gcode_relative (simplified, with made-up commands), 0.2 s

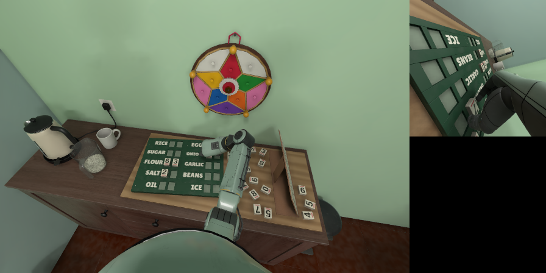R 647 -206 49, 49 -7 -87, 18 98 3, 24, tips 19 27 149, 20 85 150, 8 54 83, -13 48 76. Base. Head -16 49. Camera 105 -22 832, 63 -19 -75, -28 -96 0

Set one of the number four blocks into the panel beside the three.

G91 G1 X0.0 Y-0.1 Z1.5 A0.0 B0.0 C0.0 S22.8
M100 (ring) 0.0 0.3 1.0
